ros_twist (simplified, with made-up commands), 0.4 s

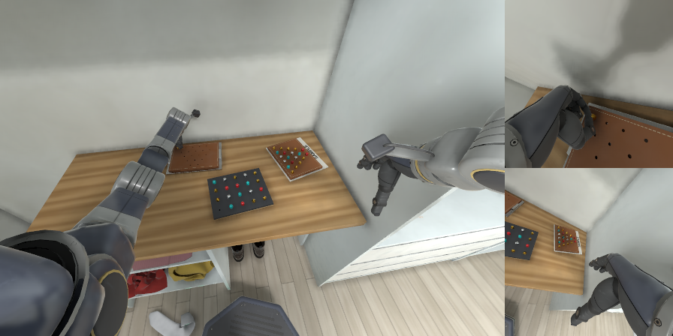R 388 -182 298, 0 0 -100, 100 2 0, 96, tips 15 -12 123, 21 106 124, 4 106 125, -13 107 122, -28 104 102. L 680 481 26, 1 1 -100, -41 -91 -1, 0, tips 17 -39 107, 20 -51 107, 7 -44 73, -10 -40 65, -21 -39 59. Base. Camera 109 14 620, 65 13 -75, 19 -98 0

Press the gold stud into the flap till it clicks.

right_twist: {linear: {x: -0.001, y: -0.002, z: 0.000}, angular: {x: 0.00, y: 0.00, z: 0.00}}
right_gripper: {position: 0.096}
right_thumb: {thumb_x: 0.000, thumb_y: 0.000, thumb_z: 0.000}
right_index: {index_x: 0.000, index_y: 0.000, index_z: 0.000}
right_middle: {middle_x: 0.000, middle_y: 0.000, middle_z: 0.000}
right_ring: {ring_x: 0.000, ring_y: 0.000, ring_z: 0.000}
right_little: {little_x: 0.000, little_y: 0.000, little_z: 0.000}
left_twist: {linear: {x: -0.011, y: -0.001, z: -0.052}, angular: {x: -0.01, y: -0.02, z: 0.00}}
left_gripper: {position: 0.000}
left_thumb: {thumb_x: 0.000, thumb_y: 0.000, thumb_z: 0.000}
left_index: {index_x: 0.000, index_y: 0.000, index_z: 0.000}
left_middle: {middle_x: 0.000, middle_y: 0.000, middle_z: 0.000}
left_ring: {ring_x: 0.000, ring_y: 0.000, ring_z: 0.000}
left_little: {little_x: 0.000, little_y: 0.000, little_z: -0.003}
cmd_vel: {linear: {x: 0.000, y: 0.000}, angular: {z: 0.000}}
